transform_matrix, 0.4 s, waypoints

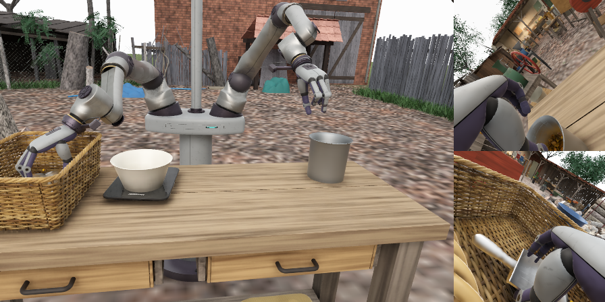R 780 -362 783, 16 -6 -99, 53 -84 13, 59, tips 16 14 137, 26 89 138, 5 88 138, -15 90 134. L 636 388 966, 23 24 -94, -95 -14 -27, 48, tips 17 -6 136, 24 -62 111, 5 -79 138, -11 -36 113. Camera 1569 58 1139, -95 6 -32, 5 100 4
right matrix: 0.833 0.530 0.157 0.780 0.544 -0.837 -0.058 -0.362 0.101 0.134 -0.986 0.783; gripper: 0.059; thumb: 0.016 0.014 0.137; index: 0.026 0.089 0.138; middle: 0.005 0.088 0.138; ring: -0.015 0.090 0.134
left matrix: 0.200 -0.951 0.235 0.636 -0.961 -0.144 0.235 0.388 -0.190 -0.273 -0.943 0.966; gripper: 0.048; thumb: 0.017 -0.006 0.136; index: 0.024 -0.062 0.111; middle: 0.005 -0.079 0.138; ring: -0.011 -0.036 0.113

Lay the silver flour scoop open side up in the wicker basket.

right matrix: 0.834 0.530 0.154 0.781 0.543 -0.837 -0.061 -0.362 0.096 0.135 -0.986 0.782; gripper: 0.043; thumb: 0.018 0.036 0.134; index: 0.025 0.074 0.136; middle: 0.005 0.082 0.137; ring: -0.016 0.087 0.133
left matrix: 0.193 -0.954 0.229 0.635 -0.962 -0.137 0.236 0.387 -0.193 -0.266 -0.944 0.966; thumb: 0.018 -0.007 0.136; index: 0.024 -0.063 0.111
